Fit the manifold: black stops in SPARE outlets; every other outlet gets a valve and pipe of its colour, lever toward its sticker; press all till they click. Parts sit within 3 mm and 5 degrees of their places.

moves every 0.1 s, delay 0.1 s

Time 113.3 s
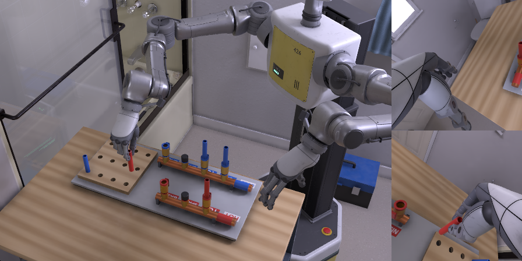C540 R450758529499600501459500409002t516536634i517562636m507549568r489547560e468709641 L556732468500600500585500552104t509510633i525388635m506387635r489387631e664685491

R544484480t504533485e509491476
R542490481t504533485
R533500485t504533485
R521506490t504533485
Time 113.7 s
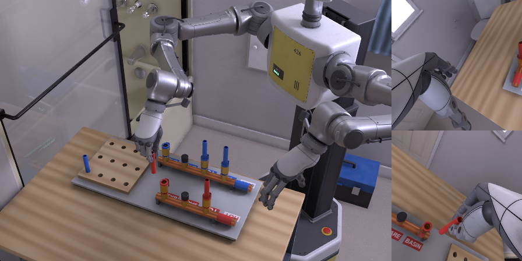C540 R468753520500600501458501409002t516536634i517562636m507549568r489547560e471707632 L556732468500600500585500552104t509510633i525388635m506387635r489387631e663686491

R511509497t504533485
R504507501499500500500t504533485
Rt504533485
R500501502t504533485
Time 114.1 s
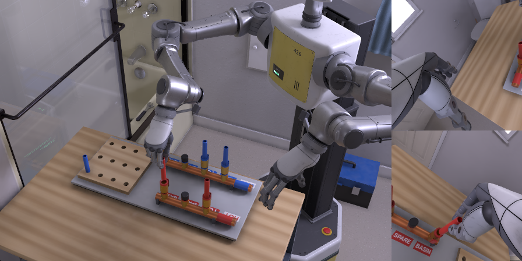C540 R472756518500600500458500409002t516536634i517562636m507549568r489547560e472709631 L556732468500600500585500552104t509510633i525388635m506387635r489387631e663686491

Rt504533485
Rt504533485
Rt504533485
Rt504533485
Rt504533485
R499499502t504533485
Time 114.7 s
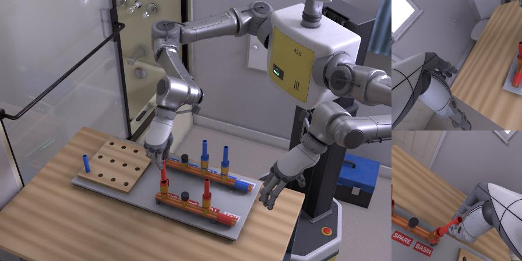C540 R472757518500600500458500409002t516536634i517562636m507549568r489547560e472709631 L556732468500600500585500552104t509510633i525388635m506387635r489387631e664686491

Rt504533485
R500498502t504533485
Rt504533485
R501499502t504533485
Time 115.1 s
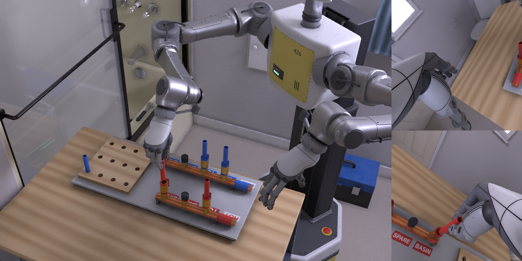C540 R472757519500600500458500409002t516536634i517562636m507549568r489547560e471709631 L556732468500600500585500552104t509510633i525388635m506387635r489387631e664686491

R501501502t504533485
R501503501499500500500t504533485
R501504501498500500500t504533485
R500504501t504533485
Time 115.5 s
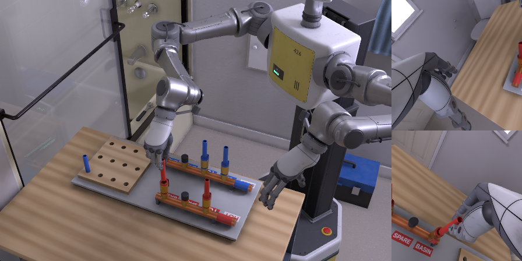C540 R472758518500600499458499409002t516536634i517562636m507549568r489547560e471710631 L556732468500600500585500552104t509510633i525388635m506387635r489387631e664686491

R500504501499500500500t504533485
R501505501t504533485
R501505501t504533485
R500505502t504533485
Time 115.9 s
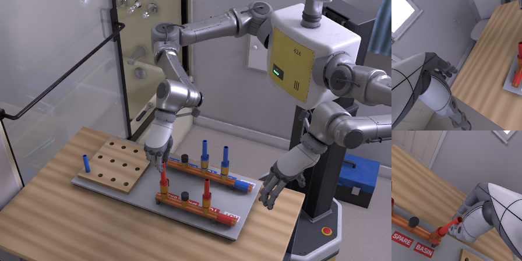C540 R472760518500600498458498409002t516536634i517562636m507549568r489547560e471712632 L556732468500600500585500552104t509510633i525388635m506387635r489387631e664686491

R500505502t504533485
R500505502t504533485
R501504501t504533485
R501504501t504533485
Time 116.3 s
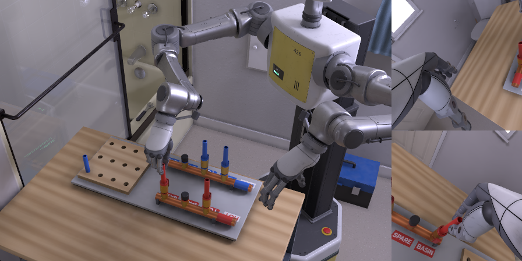C540 R472763518500600498458499409002t516536634i517562636m507549568r489547560e471714632 L556732468500600500585500552104t509510633i525388635m506387635r489387631e664686491

R500504502t504533485
R500503502t504533485
Rt504533485
Rt504533485
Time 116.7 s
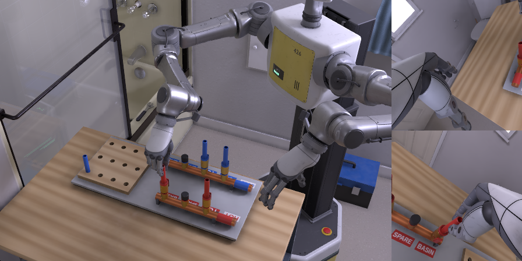C540 R472764518500600498458498409002t516536634i517561636m507549568r489547560e471715632 L556732468500600500585500552104t509510633i525388635m506387635r489387631e664686491

Rt504533485
Rt504533485
Rt501518494i503482493
R500503502t500501500i500499500
Rt500499500i500501500
R500502502
R500500501t500500499i500500499
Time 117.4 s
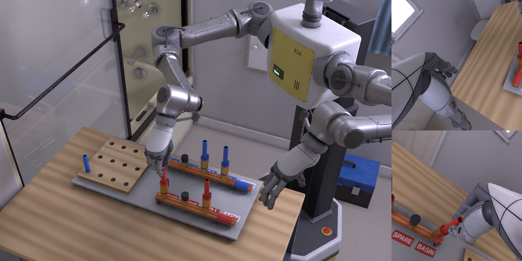C540 R472764518500600498458498409005t516534634i517563636m507549568r489547560e471715632 L556732468500600500585500552104t509510633i525388635m506387635r489387631e663686491

Ri500501500
R500496502t499496500i499505500m500500501
R499492503t499493500i499510500m500501504r500498505
R492491506t498490500i499512499m500498507
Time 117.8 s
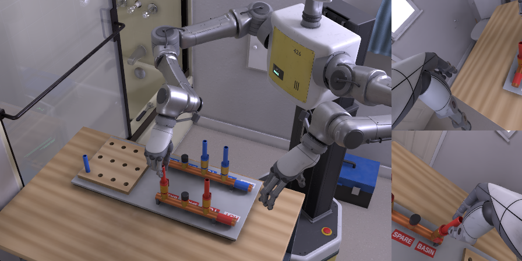C540 R472764518500600498458498409009t516532634i517566636m507549569r489547560e471714632 L556732468500600500585500552104t509510633i525388635m506387635r489387631e664686491

R481492511t499494500i500508500m500499504r500499506
R468496517t500498500m500497505r500499506e494493513
R458502522m500499504r500499505e493497517
R453506525500499500500m500499504r500499504
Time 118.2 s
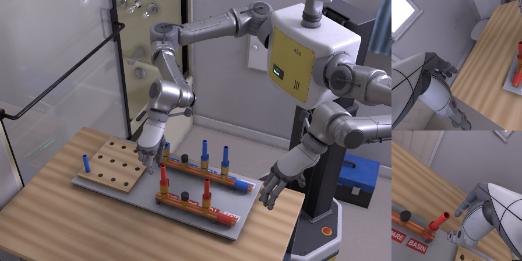C540 R461762523500600498458499409020t514525634i517576636m507546575r489544568e468712639 L556732468500600500585500552104t509510633i525388635m506387635r489387631e664685491

R452509526r500499502
R452508525m500501502
R453508525501500500500
R452508526m500501502
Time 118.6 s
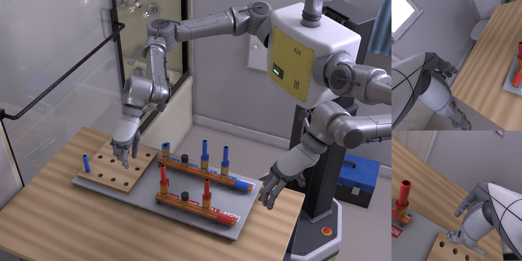C540 R440766534501600499459499409020t514525634i517576636m507546579r489543571e466714646 L556732468500600500585500552104t509510633i525388635m506387635r489387631e664685491

R452508525
R452509525500500501500e500503500
R452509526
R455508524500499501500
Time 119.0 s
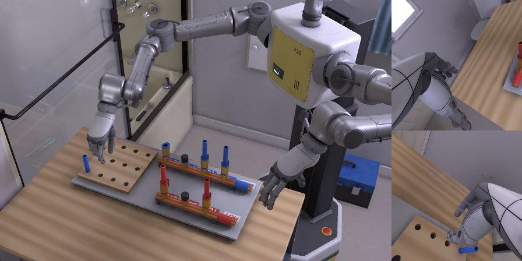C540 R421770542501600500459500409020t514525634i517576636m507547580r489543571e466716648 L556732468500600500585500552104t509510633i525388635m506387635r489387631e664685491

R460509522
R470508517
R483506511
R494503505
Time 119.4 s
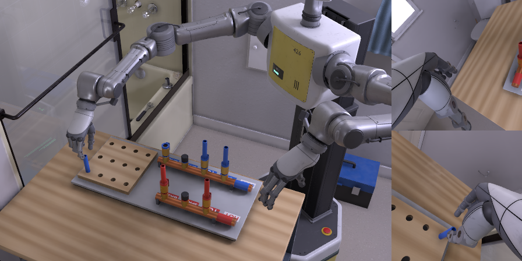C540 R404774551501600499460500408020t514525634i517576636m507547580r489543571e467718644 L556732468500600500585500552104t509510633i525388635m506387635r489387631e664685491

R499500502
hold
hold
hold
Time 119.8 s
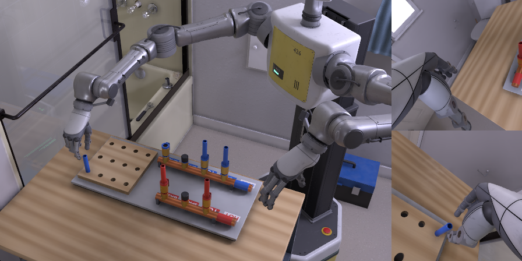C540 R401775552500600500460500408020t514525634i517576636m507547580r489543571e467719643 L556732468500600500585500552104t509510633i525388635m506387635r489387631e664685491

hold
R502499502
hold
R502499502
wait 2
R501506502501500500500t500501501i500498500
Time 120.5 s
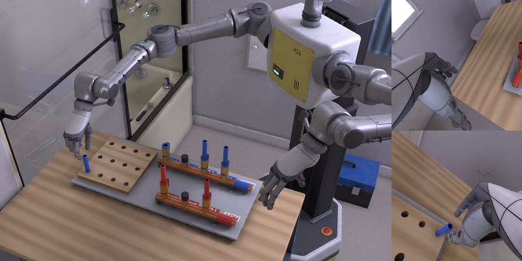C540 R402775552500600500460500408020t514525634i517576636m507547580r489543571e467719643 L556732468500600500585500552104t509510633i525388635m506387635r489387631e664685491

R502513502t501504501i500494500
R502518502t501504500
R501518502t501506500i500494500
R501514502t501506500i500494500
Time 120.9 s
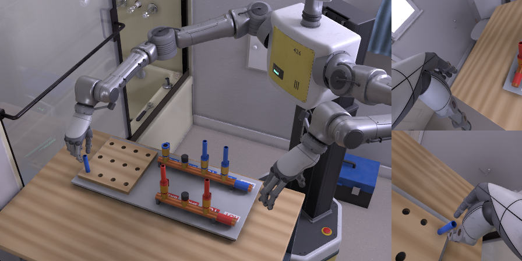C540 R402781552500600501460501408014t515529634i517571636m507547580r489543571e468723642 L556732468500600500585500552104t509510633i525388635m506387635r489387631e664685491

R502508502i500494500
R502503502t501505500i501494500
Rt501505500i501494500
R501499502t501505500i501494500
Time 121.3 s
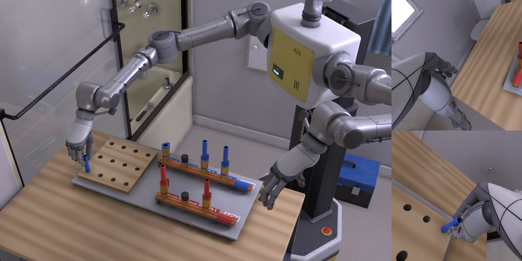C540 R402785552500600501460501408006t516534635i517565636m507547580r489543571e468724642 L556732468500600500585500552104t509510633i525388635m506387635r489387631e664685491

Rt501512496i502487495m500500499r500500499
Rt502525490i504475488m500500496r500500497
Rt504535483i506466481
Rt504534484i505468483m500500496r500500497
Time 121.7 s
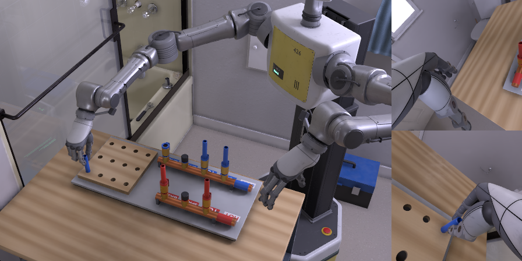C540 R402785552500600501460501408003t516536634i518562636m507547579r489543570e468724642 L556732468500600500585500552104t509510633i525388635m506387635r489387631e664685491

Rt504534484i504467482m500500497r500500497
R501495502t504534485m500500497r500500497
R501490502t504534485m500500497r500500497
R502481502t503527489i504473488m500500497r500501497e499488498
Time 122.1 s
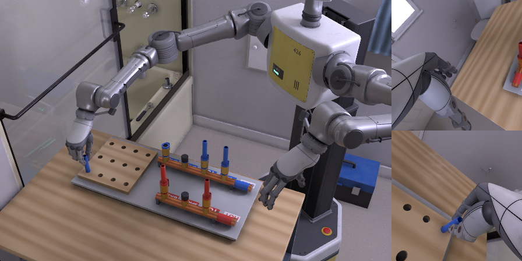C540 R402784552500600501460501408001t516537634i518562635m507547574r489543566e468724642 L556732468500600500585500552104t509510633i525388635m506387635r489387631e664685491

R503474502t502519493i502481492m500500497r500501497
R510471503t502516495i502484494m500500497r500501497
R520472504500501500500t502516495m500500497
R533476506t502518494i503482493m500501497r500501498
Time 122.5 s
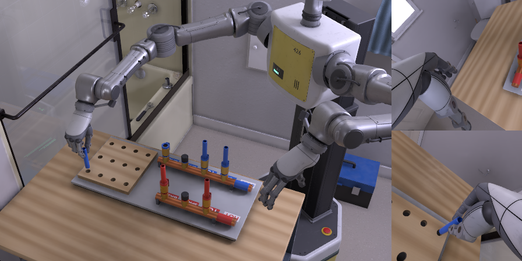C540 R405773552500600501460501408003t516536634i517562636m507547570r489544562e465717649 L556733468500600500585500552104t509510633i525388635m506387635r489387631e664685491

R542479508t503522492i504479491
R548481509t503526490i504476489r499502499e495487531 Le498507497
R549482508t503529488i505473487e497487525
R550482508t504532487i504470485e498490522
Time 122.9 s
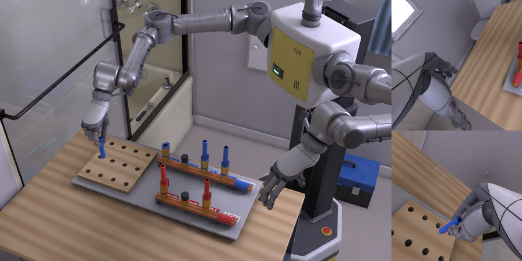C540 R423765555499600501459500409002t516537634i521562636m507548568r489546560e463711664 L556732468500600500585500552104t509510633i525388635m506387635r489387631e664685491

R550482508t505534484i503467482e499490517 Le498508496
R549482508500501499500t505534484e500489515
R549483508t505535484i507468483
R550482508t505534484
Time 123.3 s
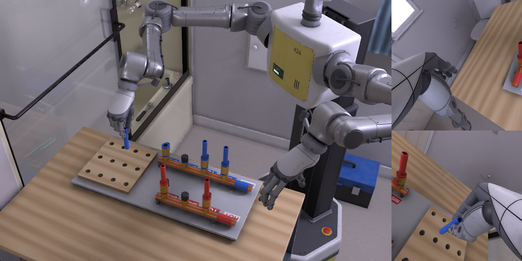C540 R444757559499600500458500409002t516537634i517562635m507548568r488547560e463706672 L556733468500600500585500552104t509510633i525388635m506387635r489387631e664685491

R550484508t505534484
R546489507t505534484
R542495506t505534484i507467483
R531504505t505534485
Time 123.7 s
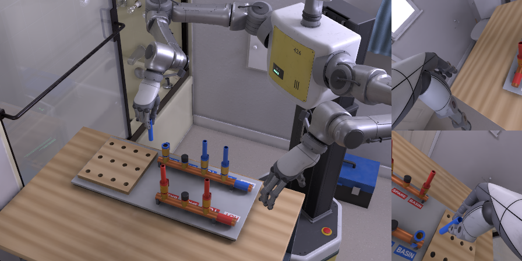C540 R462752561499600500458500409002t516537634i517562635m507548568r488547560e463704674 L556732468500600500585500552104t509510633i525388635m506387635r489387631e664685491

R519512503t505534485
R508512502t505534485
R502508502500500499500t503527489i505473488
Rt502519493i503481492m500501499r500501499
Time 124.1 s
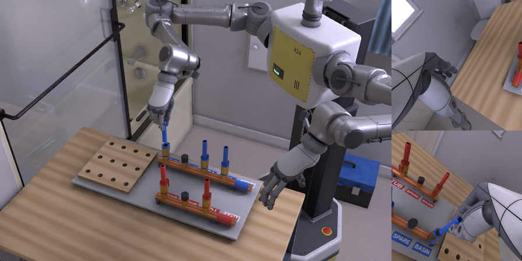C540 R471755562499600501458500409002t516537634i517562635m507548568r488547560e463707673 L556732468500600500585500552104t509510633i525388635m506387635r489387631e664685491

Rt502516495i503484494
Rt502516495
Rt502516495r500499500
hold
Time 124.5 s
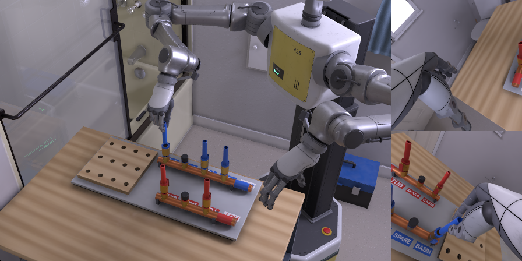C540 R471756563500600501458501409003t516536634i518562636m507549567r488548559e463708673 L556732468500600500585500552104t509510633i525388635m506387635r489387631e664685491

hold
hold
R500500501
hold
hold
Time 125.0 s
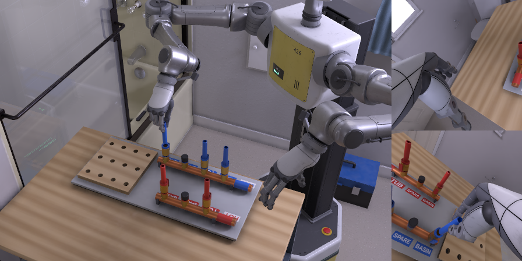C540 R471756562500600501458501409003t516536634i518562636m507549567r488547560e463708673 L556732468500600500585500552104t509510633i525388635m506387635r489387631e664685491

hold
R500500502
R500503502e500501499
R500505502499500500500e500503500
R500505502e500505500
R500505502499500500500e500506500
